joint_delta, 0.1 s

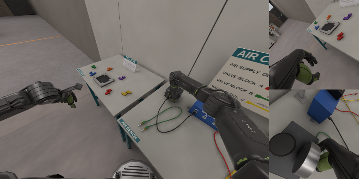R joints 74 23 -83 43 -103 90 -22, 606 -259 51, 30 30 -90, -68 -60 -43, 8, tips 13 34 124, 24 57 125, 4 57 125, -10 43 56, -22 42 51. L joints 59 84 -61 133 50 -84 80, 399 372 205, 0 0 -100, -86 -51 0, 28, tips 15 -26 124, 23 -68 125, 6 -68 126, -10 -41 66, -21 -39 59. Torso joints 457. Base. Camera 104 6 629, 71 4 -70, 5 -100 0

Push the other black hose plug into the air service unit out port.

R501497500491500498495492t505527489i497487495m501487493r500500500l501499501 L500499500499500500500501t500501500i500500500m500499500r500500499l500500500 B500500500
